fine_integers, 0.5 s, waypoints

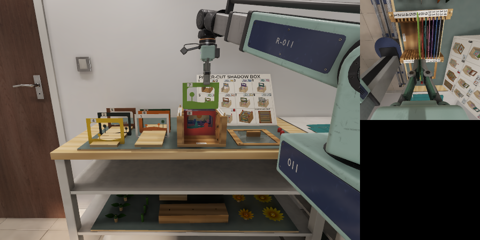R 253 -538 1058, 0 0 -100, -3 -100 0, 1. Base. Camera 371 268 1108, -1 -97 -25, -100 1 -1
25269,-53793,105796,31411,-518,-4,101,0,0,0

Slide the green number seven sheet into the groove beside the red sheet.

25408,-53772,100853,31396,-520,-37,0,-19,-1,0
